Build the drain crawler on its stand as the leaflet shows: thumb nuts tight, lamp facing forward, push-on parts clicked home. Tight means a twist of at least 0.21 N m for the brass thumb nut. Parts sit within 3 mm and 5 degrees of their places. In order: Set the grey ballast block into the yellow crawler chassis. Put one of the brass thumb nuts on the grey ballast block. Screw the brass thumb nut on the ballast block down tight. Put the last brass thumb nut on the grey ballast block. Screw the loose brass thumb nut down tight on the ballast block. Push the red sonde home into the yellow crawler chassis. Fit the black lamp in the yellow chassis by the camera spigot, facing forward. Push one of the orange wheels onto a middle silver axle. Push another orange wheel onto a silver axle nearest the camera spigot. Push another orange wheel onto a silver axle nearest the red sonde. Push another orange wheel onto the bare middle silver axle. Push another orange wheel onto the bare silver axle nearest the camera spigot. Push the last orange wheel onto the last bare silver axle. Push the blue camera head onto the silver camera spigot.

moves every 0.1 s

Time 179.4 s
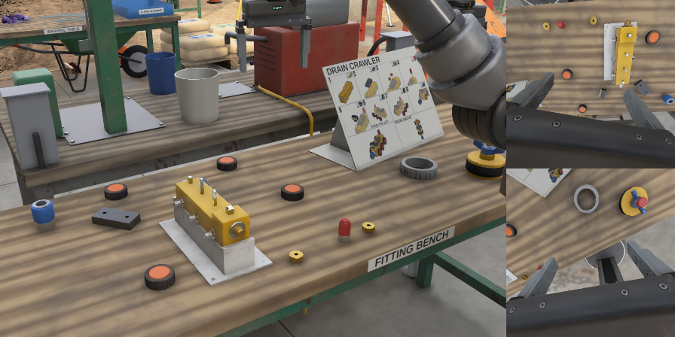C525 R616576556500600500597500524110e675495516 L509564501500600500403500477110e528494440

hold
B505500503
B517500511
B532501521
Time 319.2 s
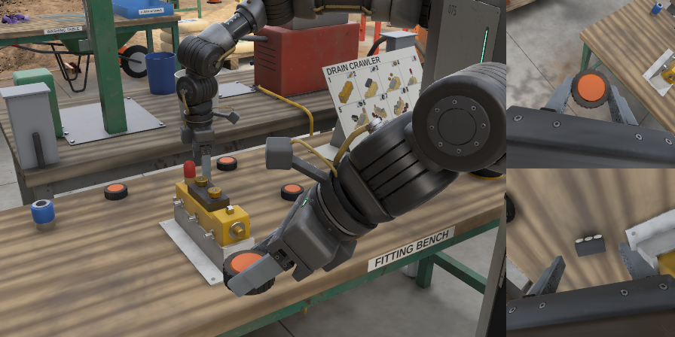C525 R467641545500600500530500405086e513541572 L496588371434571525536500593054e593538319

R500523501
R500525501
R500522501
R500515499
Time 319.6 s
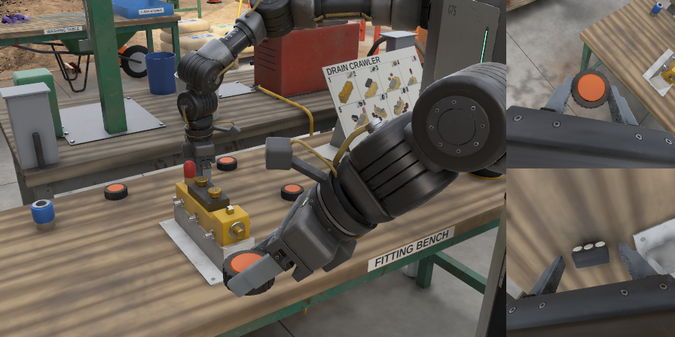C525 R467651545500600501529501404086e512547570 L496588371434571525536500593054e593538319

R500508499
R501504500
hold
hold
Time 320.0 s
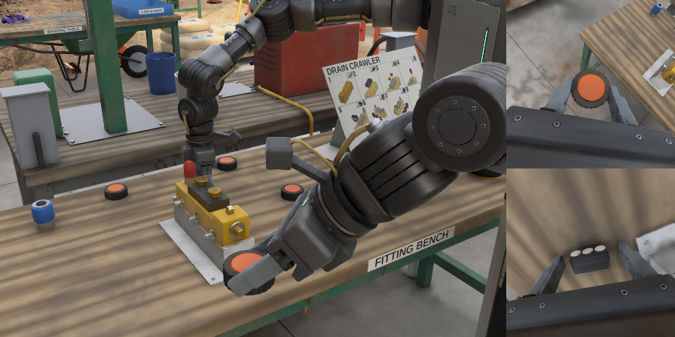C525 R467653545500600501529501404086e512549569 L496588371434571525536500593054e593538319

hold
R500499500500500500460
R500499500500500500460
R500500500500500500460
R500500500500500500460
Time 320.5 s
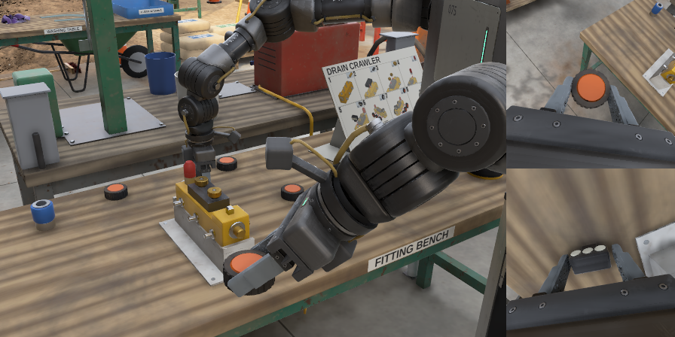C525 R467653545500600501529501404059e512549569 L496588371434571525536500593054e593538319

R500500500500500500460
R500500500500500500460
R500500500500500500490
R500500500500500500490
R500498500500500500490
R500495500
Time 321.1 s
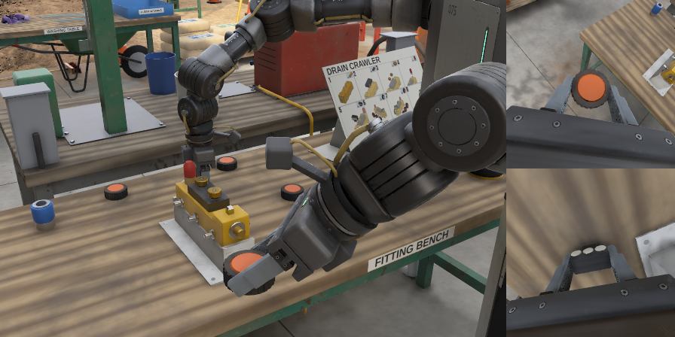C525 R467653545500600501529501404052e512549569 L496588371434571525536500593054e593538319

R501487500
R502478499500501501500
R505469496499503501500
R509462491499506502500
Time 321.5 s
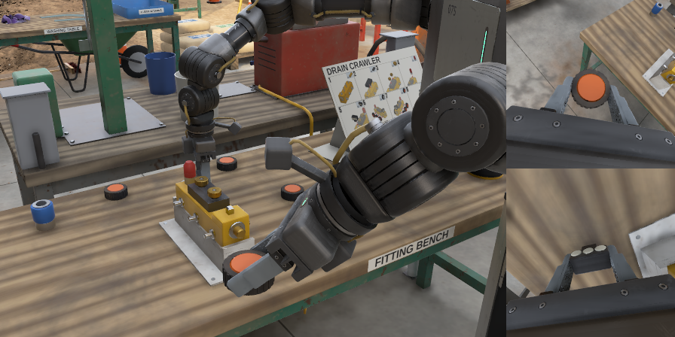C525 R468645544499600500528501404052e513543572 L496588371434571525536500593054e593538319

R515460485499511502500
R520460477499515502500e505473510
R523462468499520502500e502477501
R524464459498524502500e499480492
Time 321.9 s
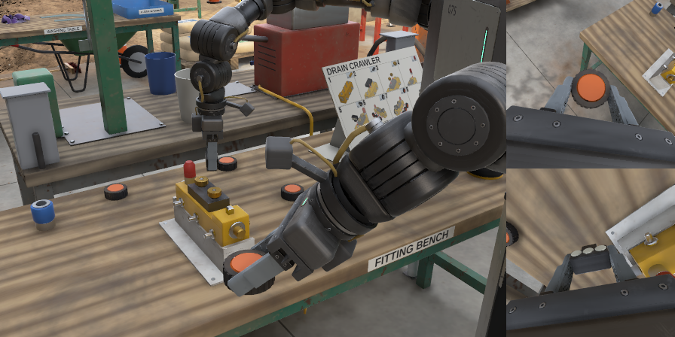C525 R475629536495600499508500400052e515533577 L496588371434571525536500593054e593538319

R522467452498525501500
R519470449498525501500
R515474446498526500500e492480463
R512477443498527499500e492477454
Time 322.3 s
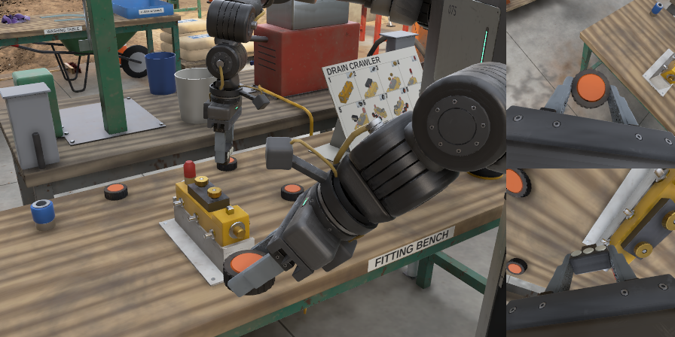C525 R483617516493600498472497404052e512526567 L496588371434571525536500593054e593538319

R509479440499528498500e493478445
R508481435499531498500e495484441
R506485434499531498500e498489437
R504493439499529497500e501494439
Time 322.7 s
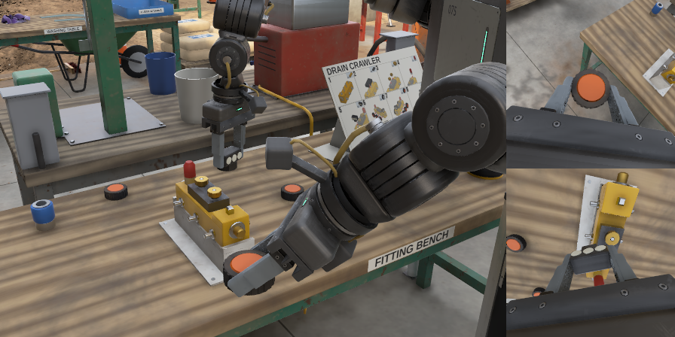C525 R486609490496600500436497423052e511519544 L496588371434571525536500593054e593538319

R502501449499526497500
R501509461500521498500
R501515473500515498500
R500518484500509499500
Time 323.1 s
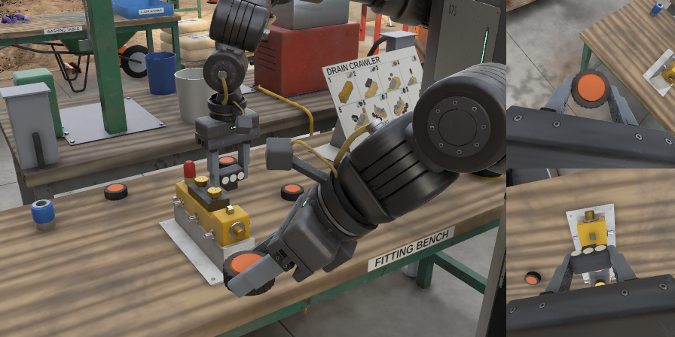C525 R487611474499600500417500444052e511523525 L496588371434571525536500593054e593538319

R500516493500505500500
R500511498
R500506500499501500500
hold
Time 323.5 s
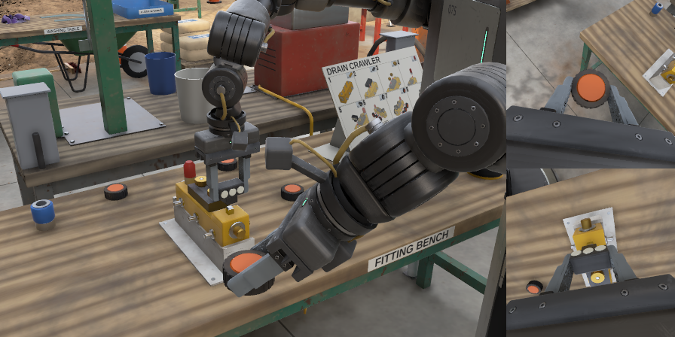C525 R487617471500600500414500450052e511527523 L496588371434571525536500593054e593538319

hold
hold
R500500500
R500502500
R501504500
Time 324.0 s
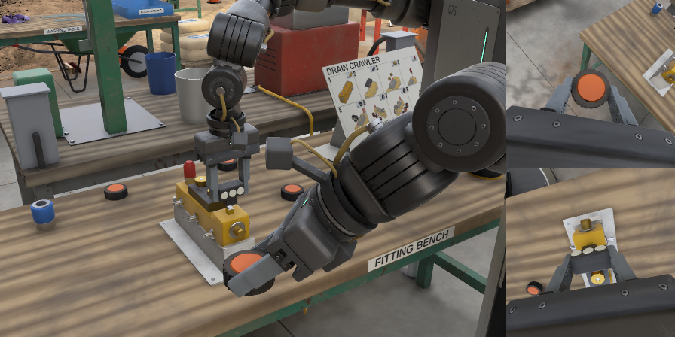C525 R487618471500600500413500450052e511527523 L496588371434571525536500593054e593538319

R500505501
R500505501
R500505500
R500506500
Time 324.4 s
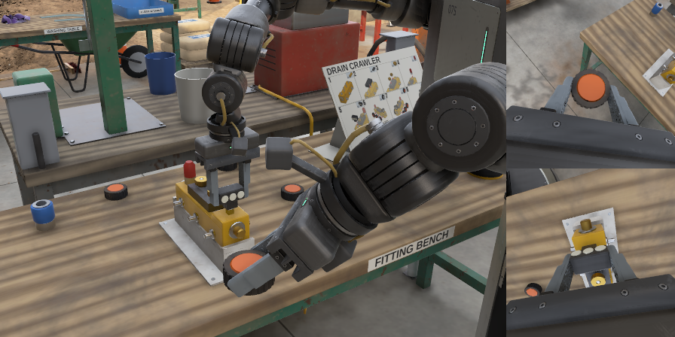C525 R487620471500600500413500450052e511529523 L496588371434571525536500593054e593538319

R500506500
R500505500
R500505500
R500505500
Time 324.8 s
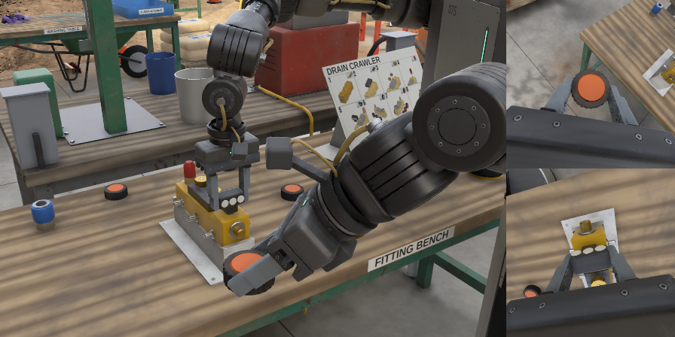C525 R487622471500600500413500450052e511530523 L496588371434571525536500593054e593538319

R500506500
R500505500
R500507500
R500509501
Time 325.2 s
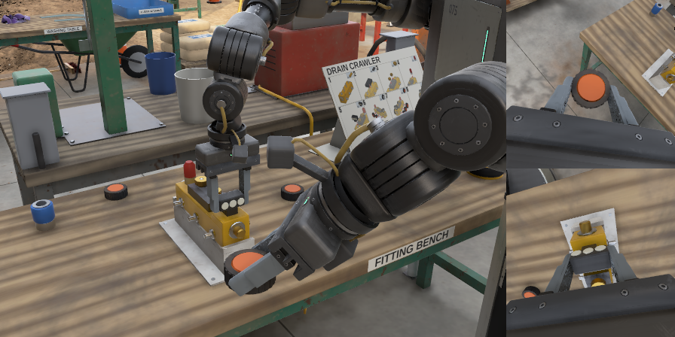C525 R487623471500600499413499450052e511531523 L497588371434571525536500593054e593538319

R500511501
R500513500
R500515500
R500517500
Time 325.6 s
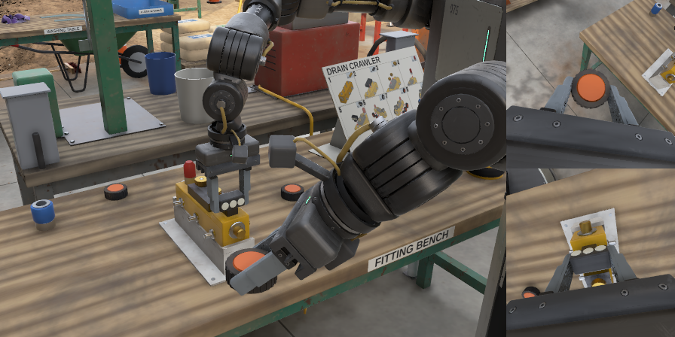C525 R487623471500600499413499450052e511532523 L497588371434571525536500593054e593538319

R498501500
R499501500
hold
hold
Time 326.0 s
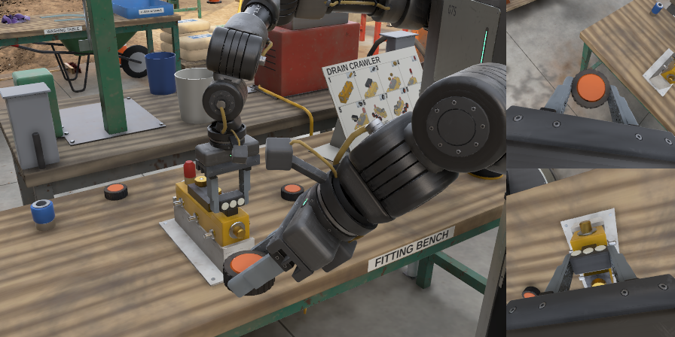C525 R487623471500600499413500450052e511532523 L496588371434571525536500593054e593538319

hold
hold
R500500500
R500498500
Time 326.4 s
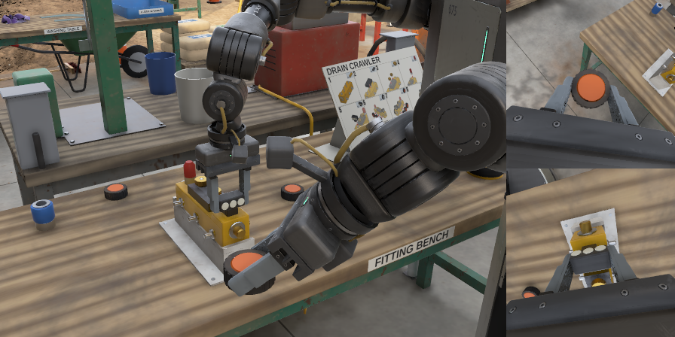C525 R487623471500600499413500450052e511532523 L496588371434571525536500593054e593538319

hold
hold
hold
R501499500500500500500
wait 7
R501500500500500500515
hold
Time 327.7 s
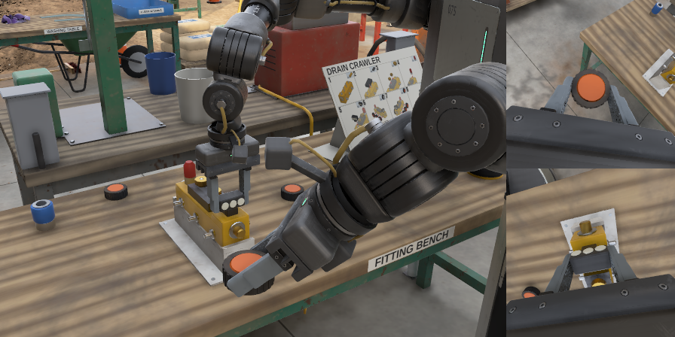C525 R487623471500600499413500450052e510531523 L496588371434571525536500593054e593538319

hold
hold
hold
hold
R499499501
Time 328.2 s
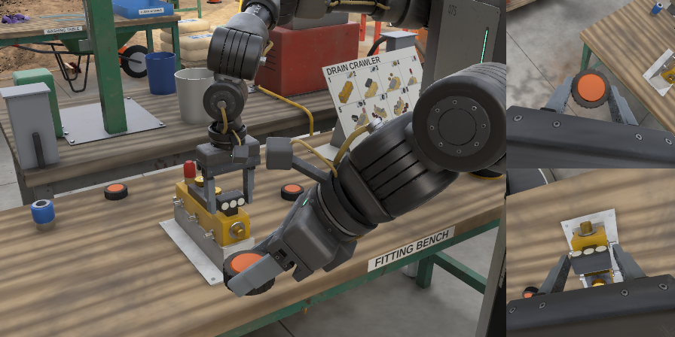C525 R487623471500600499413500450067e510532523 L496588371434571525536500593054e593538319

R499495501
R500490500501500500500
R501483500
R501477502
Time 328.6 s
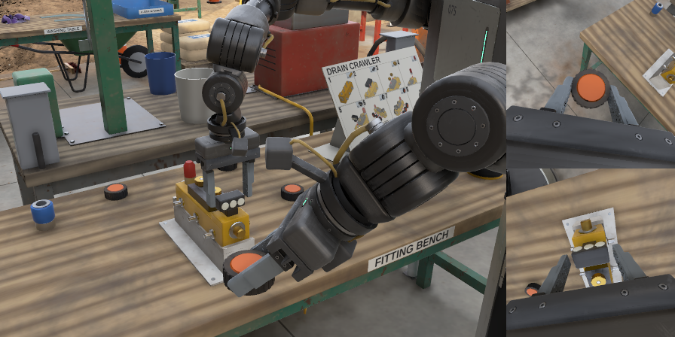C525 R487618471500600500413500450067e511529523 L496588371434571525536500593054e593538319

R502469509500499500500e503471511
R504462517e504464518
R507460526500499500500e505462529
R510461534500499500500e507462536
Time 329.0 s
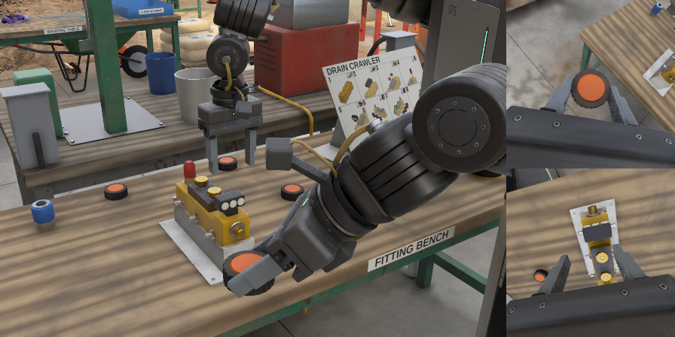C525 R489604478499600500414499449067e512516530 L496588371434571526536500593054e593538319

R512461544500498500500e510460544
R513461550e513463550
R514460552500498499500e516467552
R513461548e519470547
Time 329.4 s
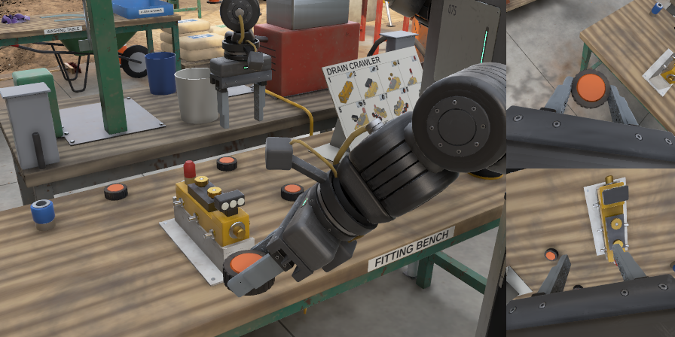C525 R493590495499600500415499447067e517501550 L496588371434571526536500593054e593538319

R511465541e522469537
R509472532e521473527
R506480522
R503487514
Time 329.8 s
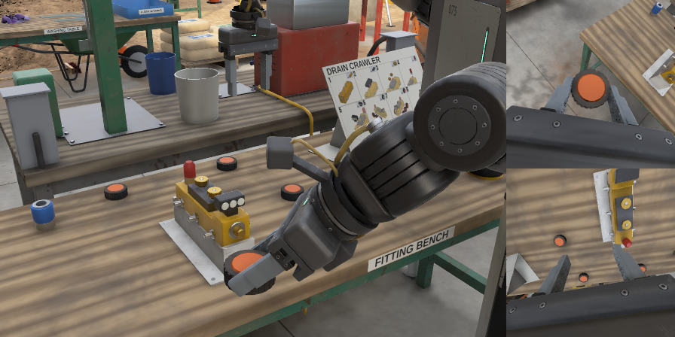C525 R497577510500600500415500447067e525491563 L496588371434571525536500593054e593538319

R501494507500499500500
hold
hold
hold
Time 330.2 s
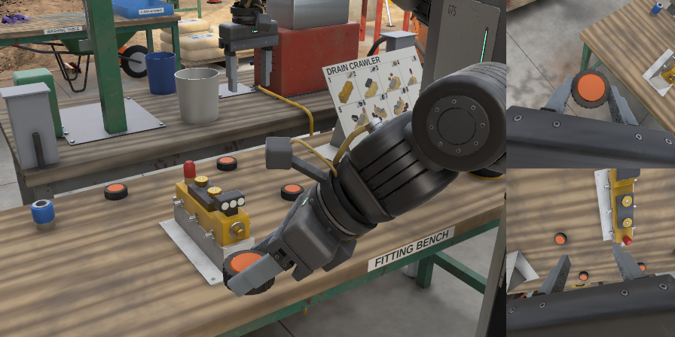C525 R497576511500600500416499446067e526490564 L496588371434571525536500593054e593538319

B500500498
B500500489
B500500473
R500500502 L499500502 B500500456
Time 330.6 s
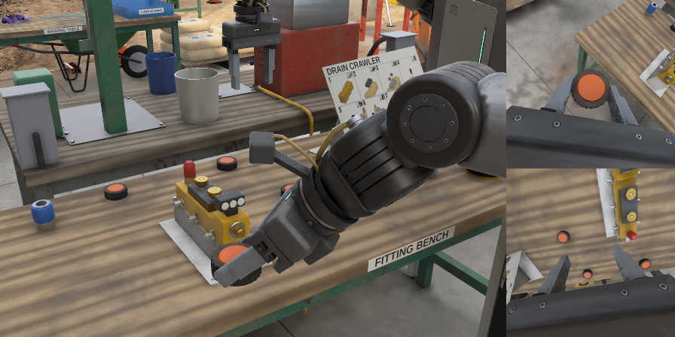C525 R499576517500600500413500450067e529490568 L491588377436571529541500591054e588538320

R500500504 B500500444
R500500504500501500500 L499499504 B500500437
R501500502 B500500434
B500500439
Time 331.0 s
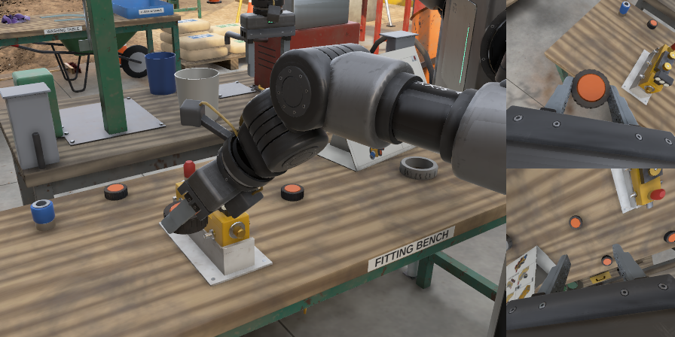C525 R509577541500600500405500469067e547490584 L473588406443571541558500581054e558538330

B500500448
B500500462
B500500478
R499500498 L501500498
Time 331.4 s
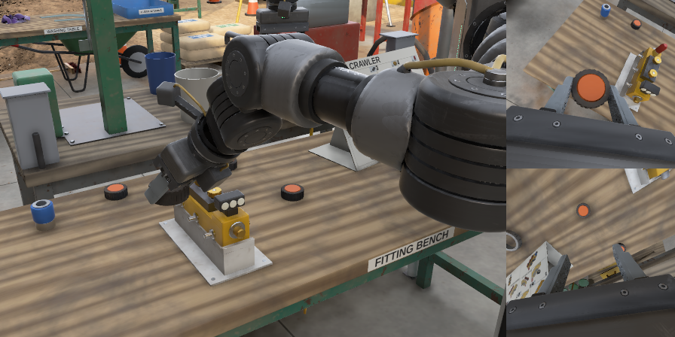C525 R516577553500600500402499479067e561490592 L467588422447571546566500575054e540538339

R499499497500499500500 L501500497
hold
hold
hold
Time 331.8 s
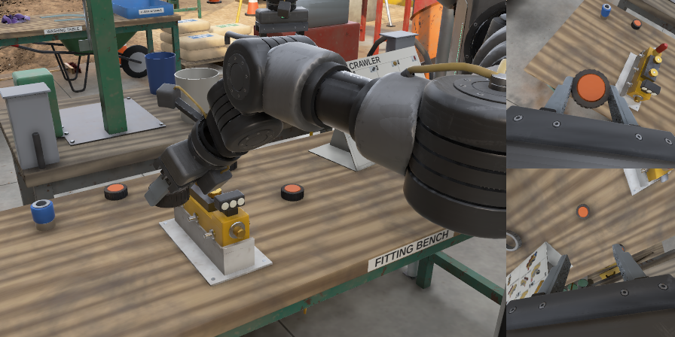C525 R516576551500600500403500478067e561490592 L467588420447571546566500575054e541538339

hold
L500502503501501499500
L500505506502502496500
L498512515504503490500
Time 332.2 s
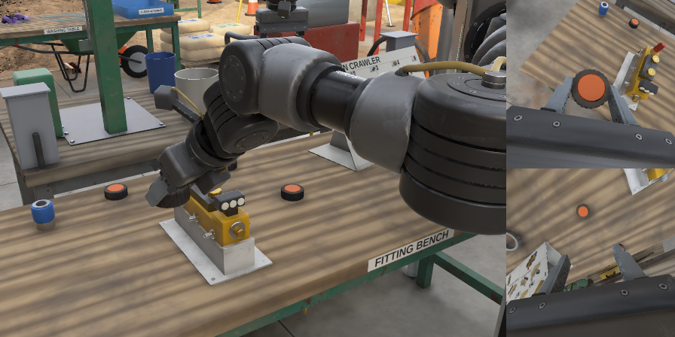C525 R516576551499600500403499478067e561490592 L467590422450572548567496574054e540538339

L496519525505505485500
L492527535507505479500
L490532541508505474500
L487534544508503471500
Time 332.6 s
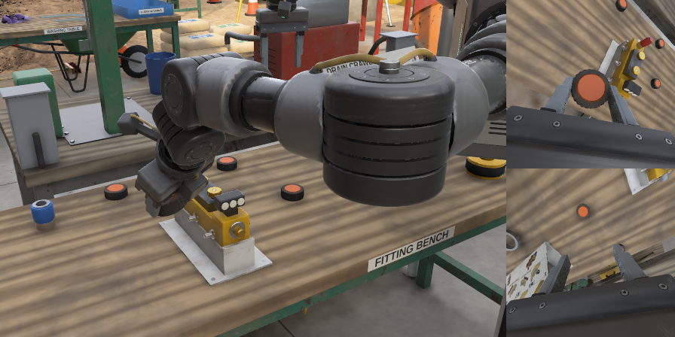C525 R516576552499600500403499478067e561490592 L464601436478578559566468568054e526538350

L486536544508501469500
L485536543508498469500
L486537543509495469500
L486537543509492468500
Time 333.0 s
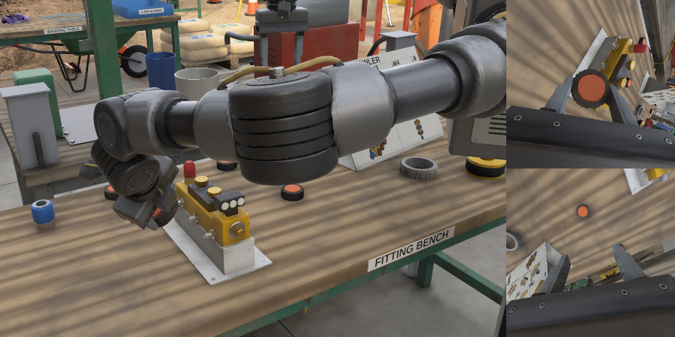C525 R516576552499600500403499478067e561490592 L458614452506574567546438564054e507545372

L487538543510491468500
L488536539510490471500
L491533535510490474500
L496529531510490476500
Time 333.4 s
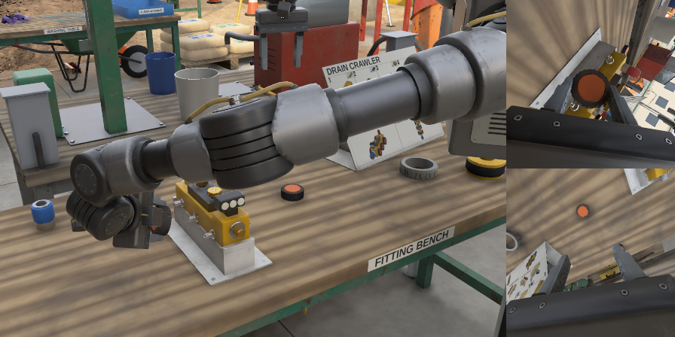C525 R516576552500600500403500478067e561490592 L454630470527554580503417555054e497560399

L500524528509491479500
L506519524508493482500
L511514521507495486500
L514509517505497491500
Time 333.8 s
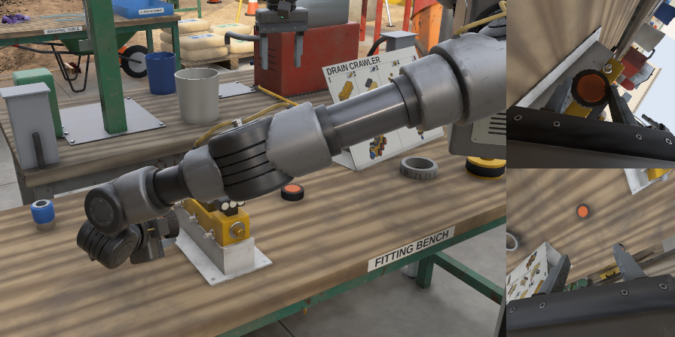C525 R516576552500600500403500478067e561490592 L456638479530538587479413545054e498573416

L515504514503498494500
L512501508
L508500504
hold
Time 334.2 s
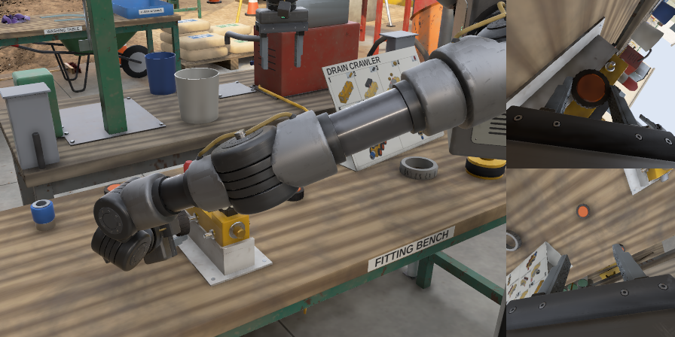C525 R516576551500600500403500478067e561490592 L460638483530535588475413543054e500576413

hold
hold
hold
L502499501
L504499502
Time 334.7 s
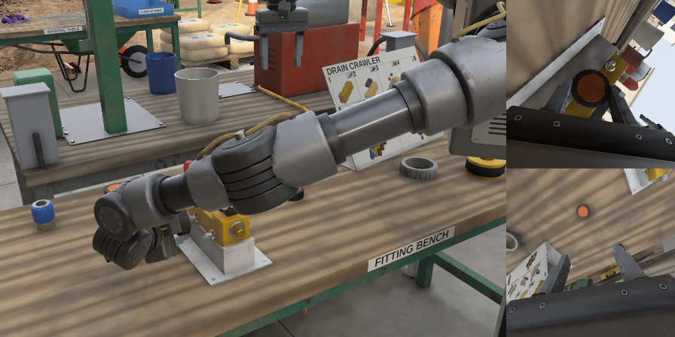C525 R516576552500600500403500478067e561490592 L461638483530536588475413543054e500576413

L505500503
L505500503
L505499503
L505499502
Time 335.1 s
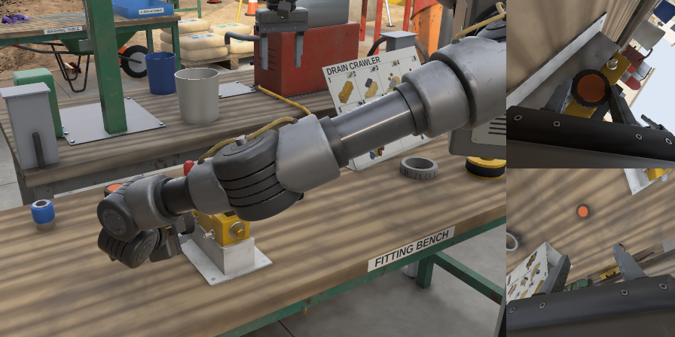C525 R516576552500600500403500478067e561490592 L463638484530536588475413543054e500577410

L506499503
L505499503
L505500503
L505500503
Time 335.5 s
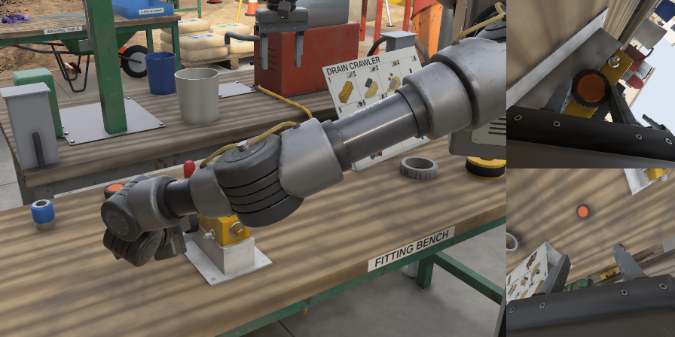C525 R516576552500600500403500478067e561490592 L465638485530536588475413543054e501578408

L505499503
L506499504
L508499505
L510499506
